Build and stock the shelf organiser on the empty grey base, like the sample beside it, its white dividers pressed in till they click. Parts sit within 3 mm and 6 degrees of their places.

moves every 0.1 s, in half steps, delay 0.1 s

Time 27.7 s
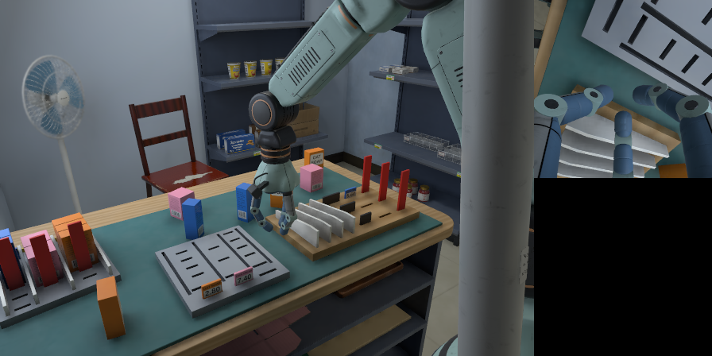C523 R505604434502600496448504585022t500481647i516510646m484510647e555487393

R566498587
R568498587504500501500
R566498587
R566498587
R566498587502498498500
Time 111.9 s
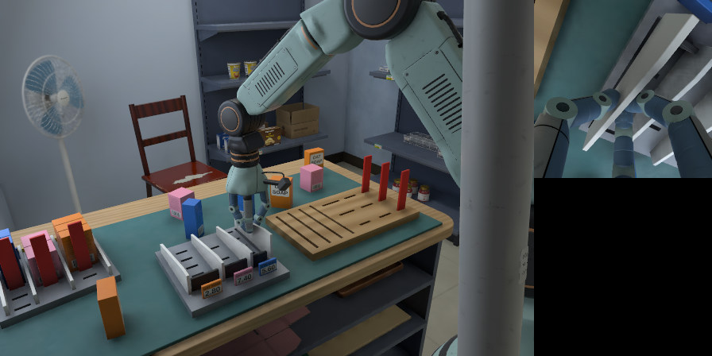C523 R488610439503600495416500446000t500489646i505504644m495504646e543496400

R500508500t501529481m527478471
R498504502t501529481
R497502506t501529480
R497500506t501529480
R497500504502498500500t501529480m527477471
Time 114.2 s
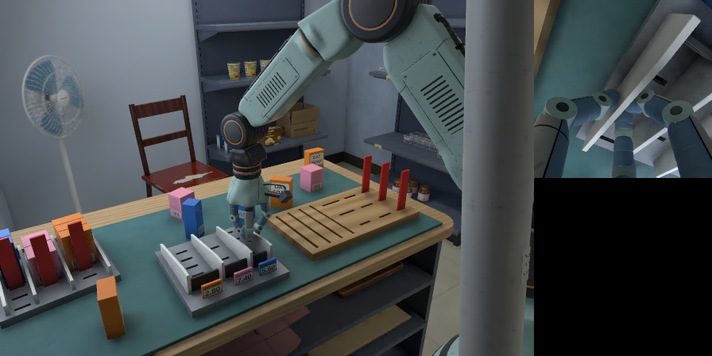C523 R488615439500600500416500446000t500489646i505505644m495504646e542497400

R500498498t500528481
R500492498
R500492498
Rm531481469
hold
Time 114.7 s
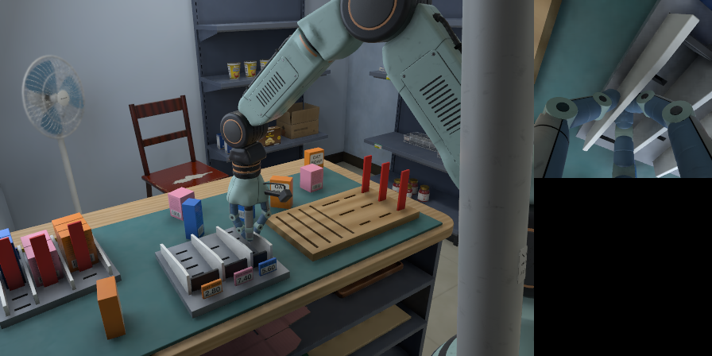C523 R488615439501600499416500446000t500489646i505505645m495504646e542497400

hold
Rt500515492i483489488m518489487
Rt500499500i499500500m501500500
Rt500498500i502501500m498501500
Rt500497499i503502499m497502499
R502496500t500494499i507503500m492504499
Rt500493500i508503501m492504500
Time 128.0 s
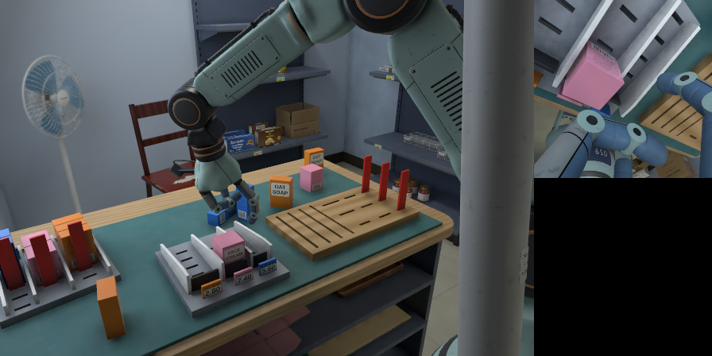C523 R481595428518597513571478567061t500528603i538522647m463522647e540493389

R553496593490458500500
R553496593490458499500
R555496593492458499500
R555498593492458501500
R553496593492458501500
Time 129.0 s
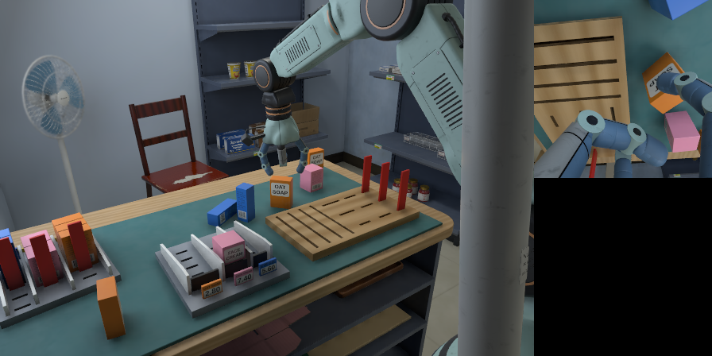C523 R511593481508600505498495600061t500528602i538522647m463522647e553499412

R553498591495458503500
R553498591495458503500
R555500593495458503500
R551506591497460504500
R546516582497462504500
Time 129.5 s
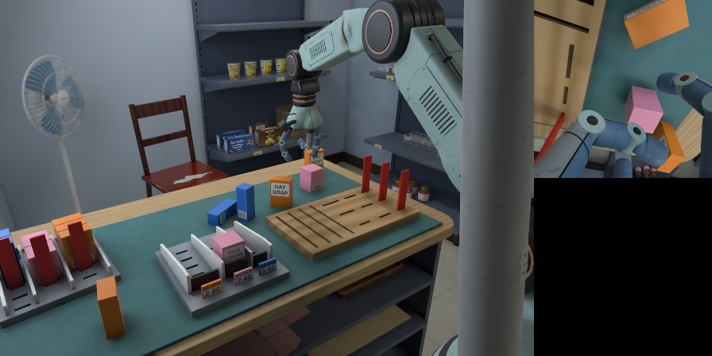C523 R525592504503600502463500593061t500528603i538522647m463522647e556508425

R539530564498470502500
R527540547500480502500
R513534524500488500500
R505524509
R500512502
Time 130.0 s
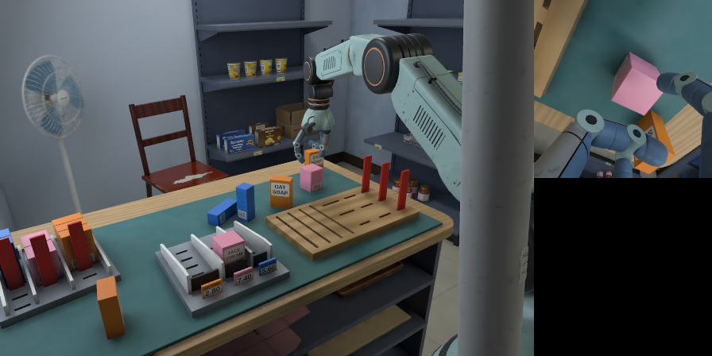C523 R534600519500600499441501581061t500528603i538522647m463522647e559523438

R500506500502500500500
hold
hold
R498506500
R496516499
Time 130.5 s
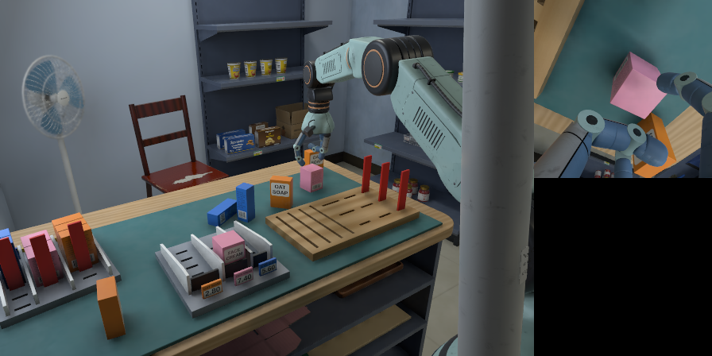C523 R534601519500600500441500581061t500528602i538522647m463522647e559523438

R496526499
R496532499500502500500
R498528498t500500499
R500520500
R500510500
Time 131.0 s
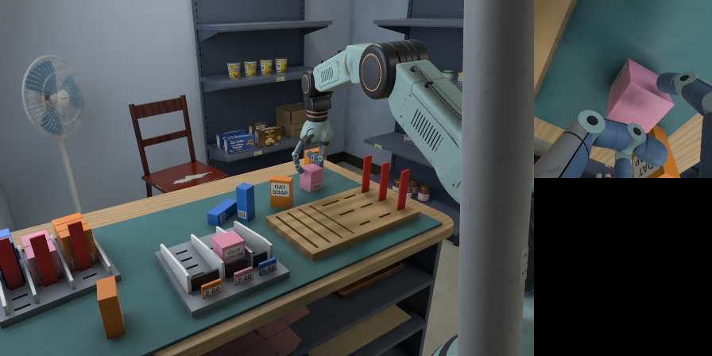C523 R533608519500600500442500581061t500528602i538522647m463522647e559525439

Rt500500501
hold
hold
Ri496498501m503498501
Rt500500499
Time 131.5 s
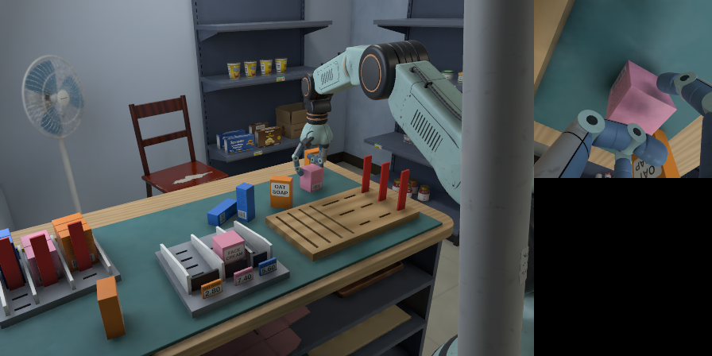C523 R533609519500600500442500581061t500528603i538522647m463522647e558525439

Ri496498500m504498500
Ri495497500m504497500
Rt500500501i495497500m504497500
Rt500500501i496497500m504498500
Ri495497500m505498500
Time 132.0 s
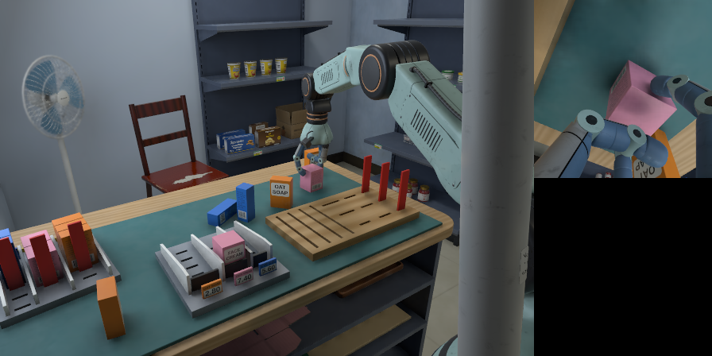C523 R533609519500600500442500581052t500528602i532518648m468518648e558525439

Ri495497499
Rt500500499i495498499m505498499
hold
Ri495500499
hold
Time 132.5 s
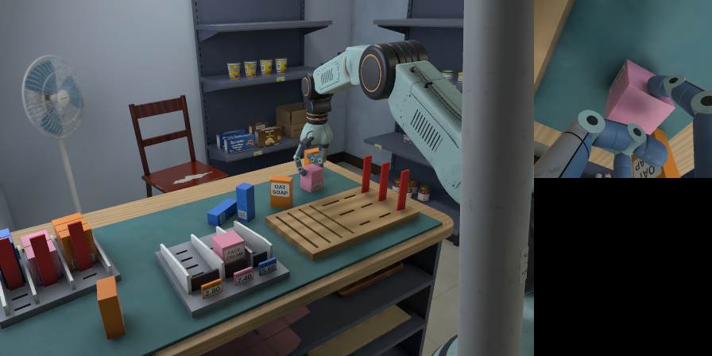C523 R533609519500600500442500581050t500528602i531516648m469517648e558525439

R500498500
R500490500
R500478500
R500458500500498500500
R498440498
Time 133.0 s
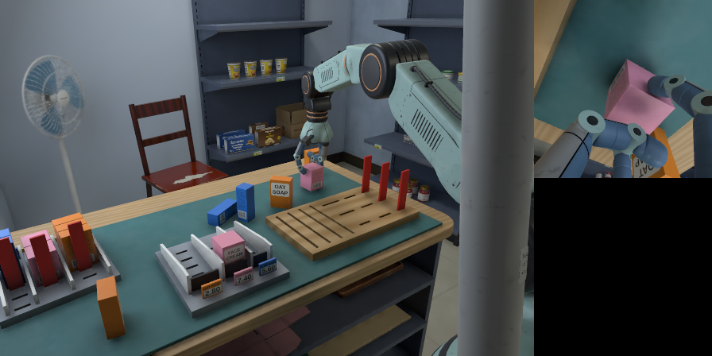C523 R533607519500600500442500581050t500528602i531517648m468517648e559525438

R495426493500494500500
R492424489500488500500
R485422480500478500500
R476426468498468500500
R464440456498454500500
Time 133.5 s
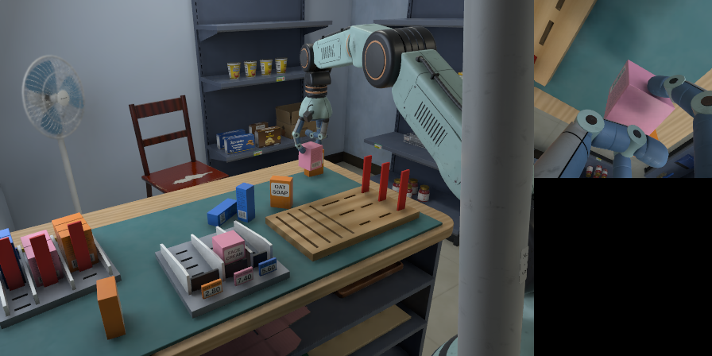C523 R531588516500600500434500575050t500528602i531517648m468517648e559518434

R455460447500442500500
R453480438500436500500
R451494436500434500500
R451500438500434500500
R451502438500434500500
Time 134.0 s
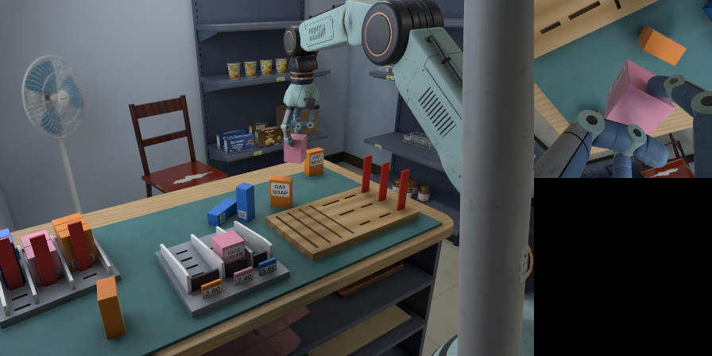C523 R519579502500600500405500530050t500528602i531517648m468517648e555507423

R451502438498434500500
R451502438498434500500
R451502438500434500500
R451500438500434500500
R451500438500436502500
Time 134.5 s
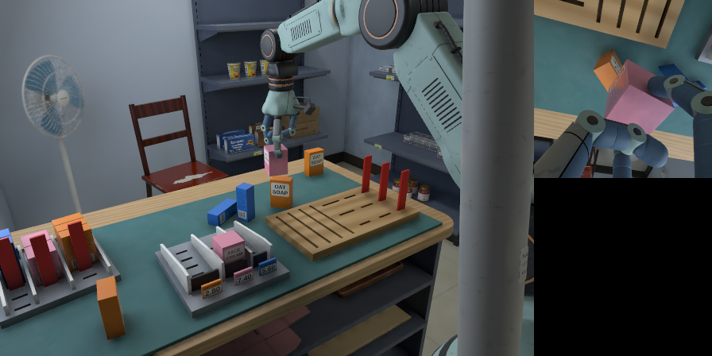C523 R506580485500600500405500468050t500528602i531517648m468517648e552500413

R453502438498436502500
R453502438500434500500
R451502438500434500500
R451502438500434500500
R451502438500434500500
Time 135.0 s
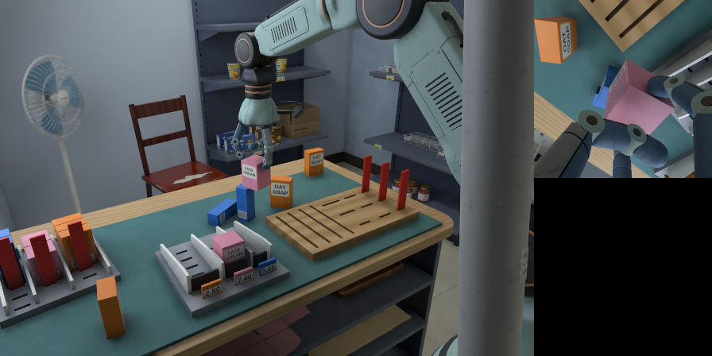C523 R491580466500600500448500415050t500528602i531517648m468517648e548496404

R451502436500434500500
R451502436498434500500
R451502438498434500500
R452506440500434502500
R453514438500434502500
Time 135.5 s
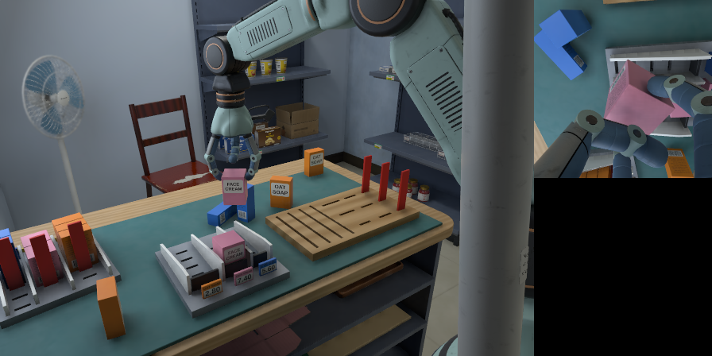C523 R479581450500600500502500400050t500528602i531517648m468517648e544495399

R454522441500438500500
R463536452500452500500
R474542468498468502500
R486538484498482502500
R497526495500494500500
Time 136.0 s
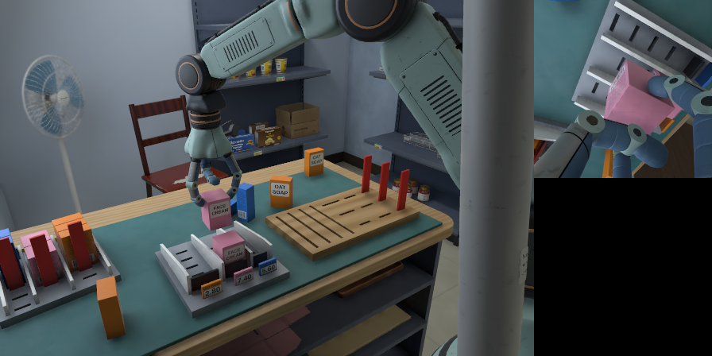C523 R467590436500600499551500414050t500528602i531517648m468517648e538497396

R500512500
hold
hold
hold
R500508498498500500500
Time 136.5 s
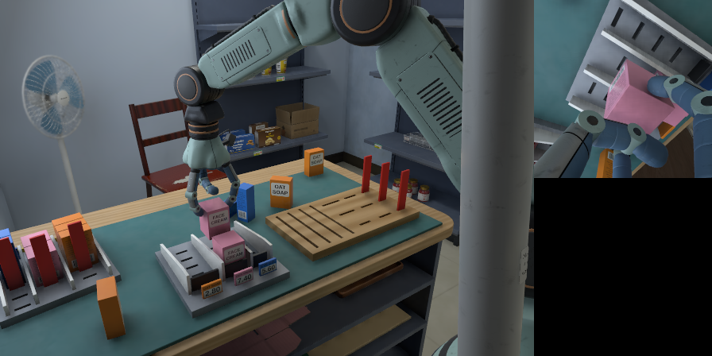C523 R467592436500600500552500415050t500528602i531517648m468517648e537498396

R503520496498498498500
R505536493
R505546491
R505542491
R503532494
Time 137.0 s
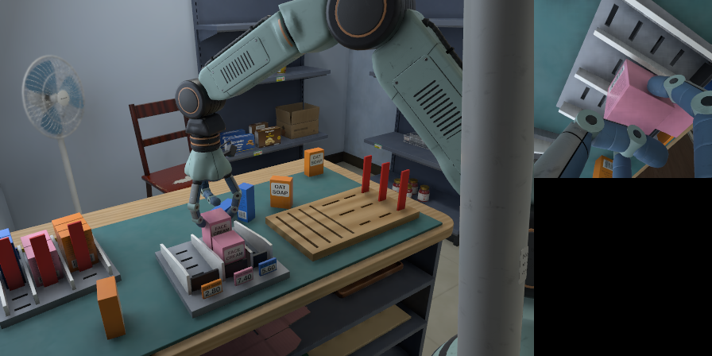C523 R468599435501600499553499415050t500528602i531517648m468517648e536499397

R503522496
R500514498
R500508500
hold
hold
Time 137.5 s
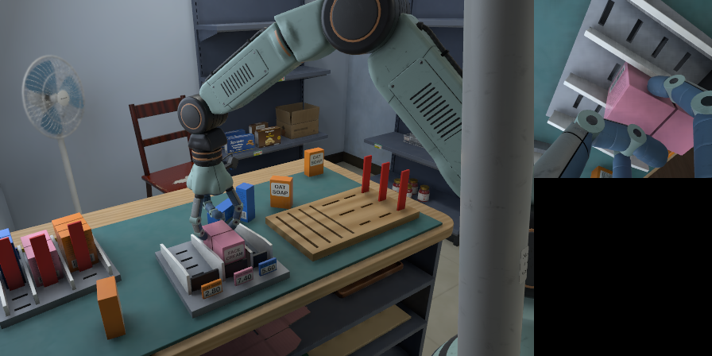C523 R468605434501600499553499415050t500528602i531517648m469517648e534501397

hold
Ri505503500m495503500
hold
Ri505503500m495503500
Ri504502500m496503500
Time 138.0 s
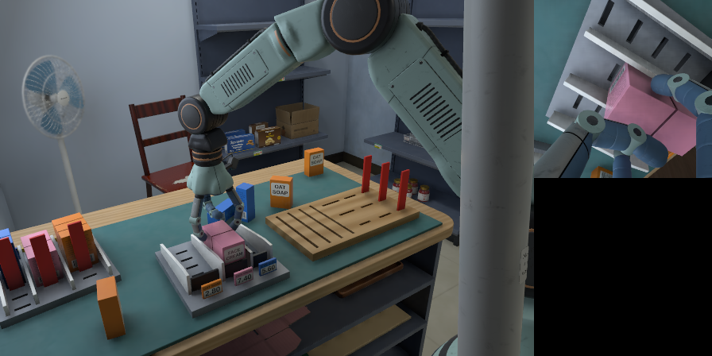C523 R468605434501600499553499415056t500528602i534519648m465519648e534501397

Ri503502499m498502499
Rt500500501
Rm500501499
hold
Rt500500499
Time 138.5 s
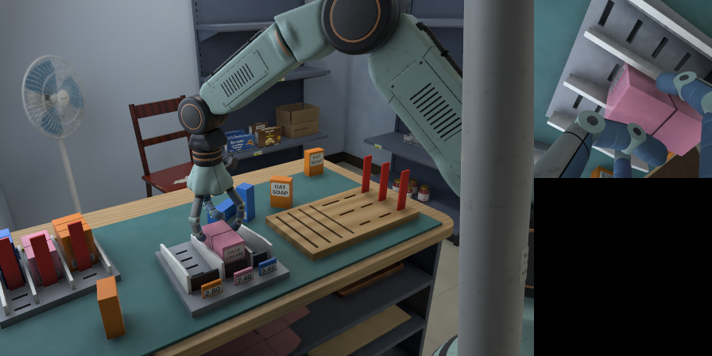C523 R469605434501600499553499415061t500528602i538521647m463521647e534501397

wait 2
R500490500t500500501
R500478500t500500501
R498466498500504500500
R495460493500514500500
R487464482500532500500
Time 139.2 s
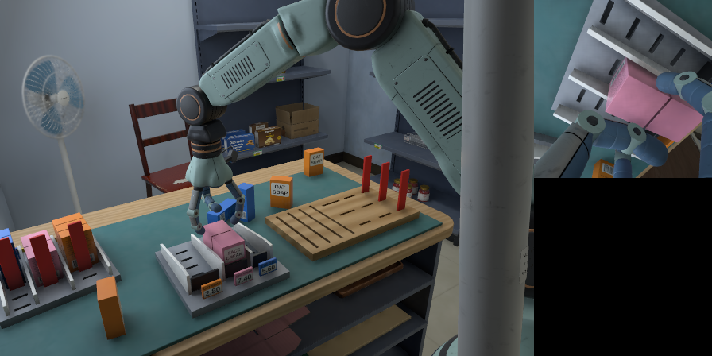C523 R468600433501600499551499414061t500528603i538521647m463522647e536499396

R480472471500550500500
R475482464498560500500
R473488462500566500500
R473494462500566500500
R473496462500566500500
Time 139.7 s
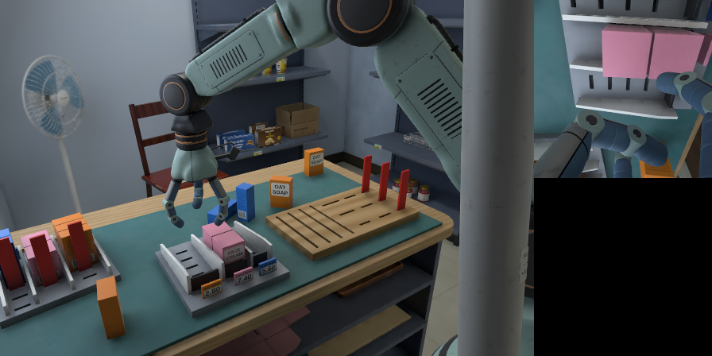C523 R461594424500600499495499400061t500528603i538521647m463522647e535498392

R473498462500566500500
R473498462498566500500
R475496462498566500500
R475496462500566500500
R473498462500566500500
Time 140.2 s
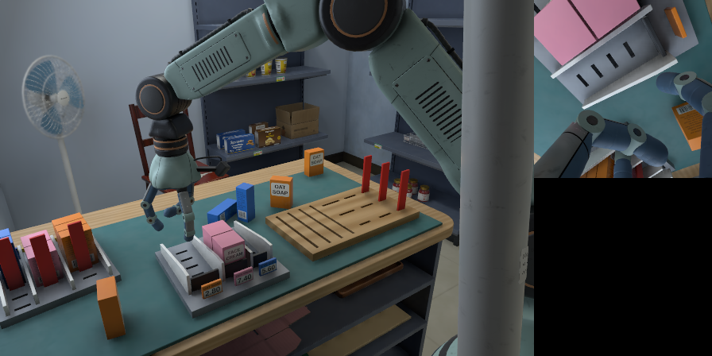C523 R455593414500600499442500419061t500528602i538521647m463522647e532499389

R473498462500566500500
R473498462500566500500
R473498462500568500500
R473496462500568500500
R473498462498566500500
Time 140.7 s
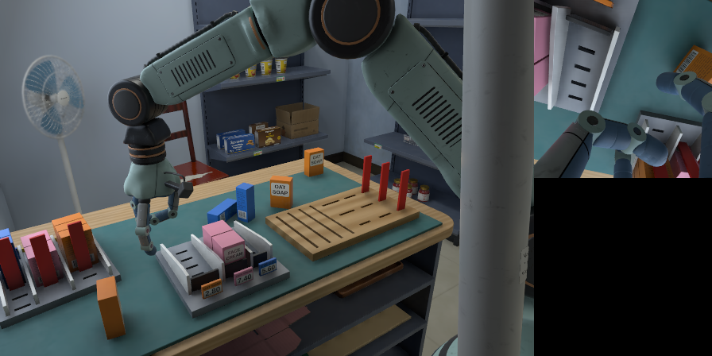C523 R448592404501600500405500469061t500528603i538521647m463522647e527501385

R473498462498566502500
R475498464500566502500
R475496462500566500500
R473498462500568500500
R473498462500568500500
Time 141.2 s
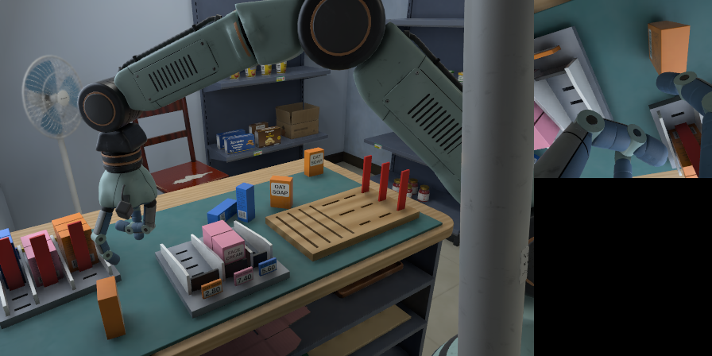C523 R440591393500600500405500531061t500528603i538521647m463522647e523504381

R473498462500566500500
R473502462498566500500
R473506462498566502500
R477514466500560502500
R480520471500552500500
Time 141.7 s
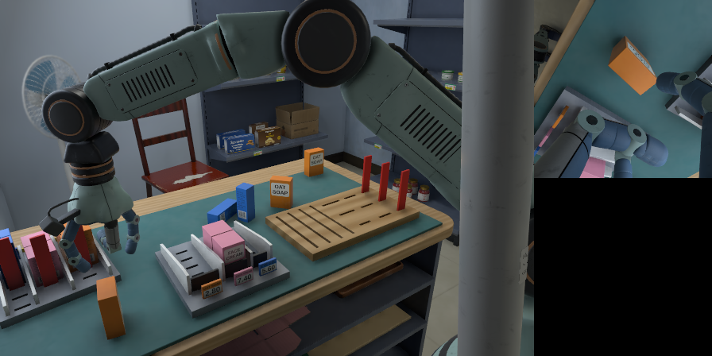C523 R433592383500600500441500581061t500528602i538521647m463522647e518508377

R487524480500534500500
R493520491500516500500
R498512498
hold
hold
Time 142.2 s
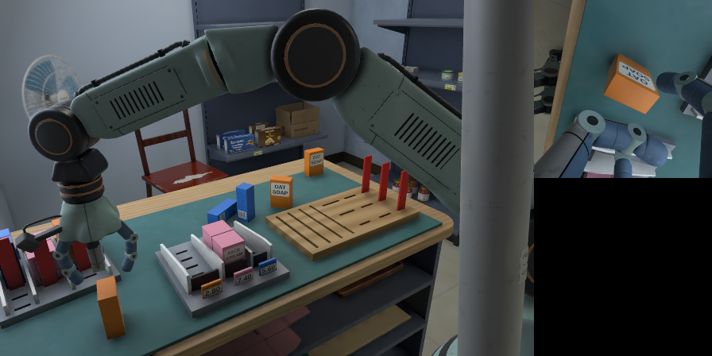C523 R431597379500600500460500592061t500528603i538521647m463522647e514511375

hold
Ri490495500m510494500
hold
hold
hold
hold
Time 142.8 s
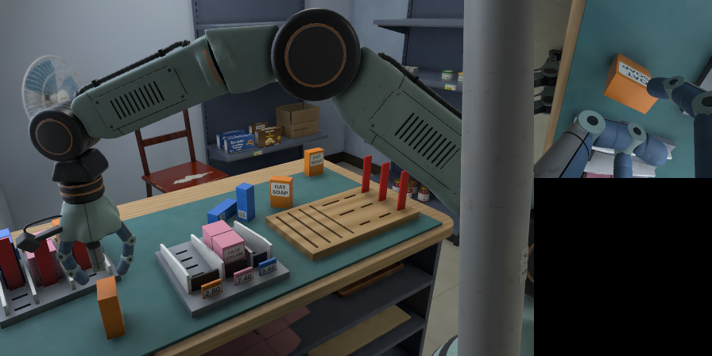C523 R431597379500600500460500591046t500528602i528516647m472516647e514511375

hold
hold
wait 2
R500508500
R500516500t500500499
R500526500
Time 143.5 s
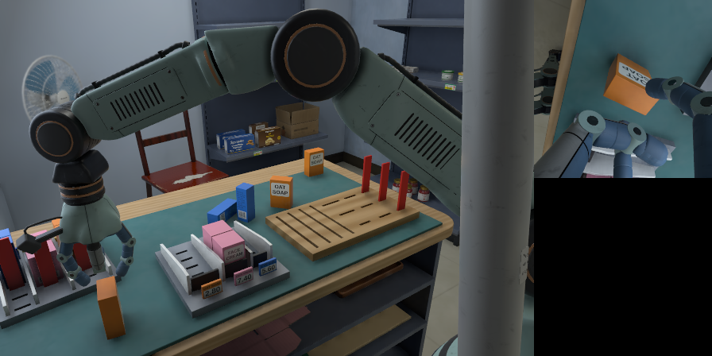C523 R431598379500600500460500591046t500528603i528516647m472516647e514512375

R502532500
R502530500t500500501
R500520500t500500501
R500510500
R500504500
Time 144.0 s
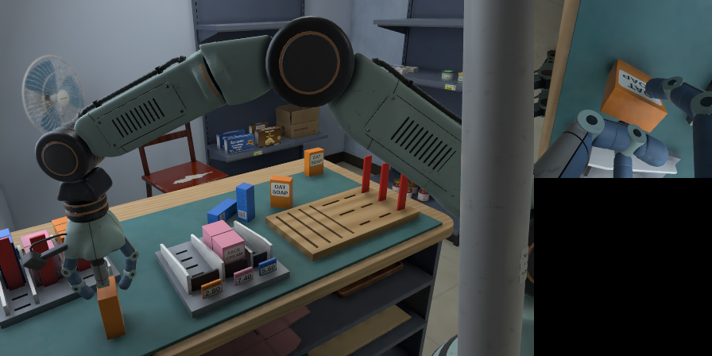C523 R431605379500600500460500591046t500528603i528516647m472516647e513513375

Rt500500499
hold
Ri497498501m503499501
Rt500500501
Rt500500501
Ri498499501m502498501
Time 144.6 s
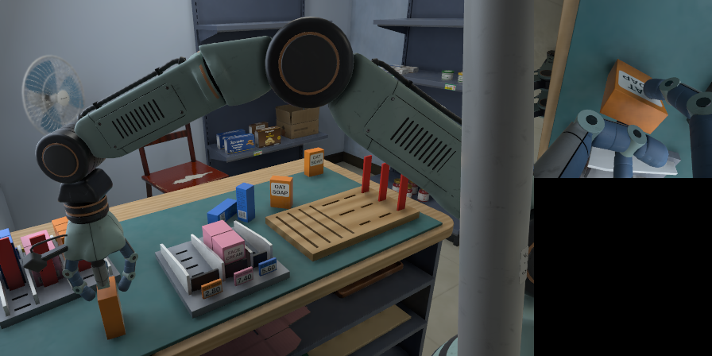C523 R431605379500600500460500591043t500528602i526515648m475515647e513514375

Ri498499501m502498501
Rt500500499i498499501m502498501
Ri497498500m503499501
Ri496498500m503498500
Rt500500501i496498500m504498500
Rt500500501i496498499m505498499
Ri495497499m505498499
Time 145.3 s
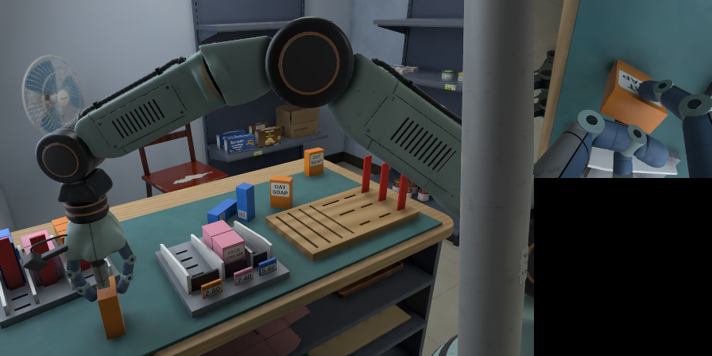C523 R431605379500600500460500591037t500529602i522513649m478512649e513514375

hold
Rt500500499
R500498500i496499499
R500490500i496500499
R502480500500498500500t500500501
